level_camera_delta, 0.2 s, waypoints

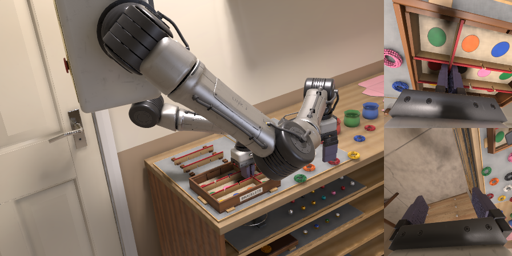R 291 639 1128, 0 100 0, -31 0 95, 94. L 102 823 1325, 0 100 0, -86 0 -51, 6. Base. Camera 864, -5 43 90, 99 11 0

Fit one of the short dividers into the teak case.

R500499500 L500500500501500501508 B500500500
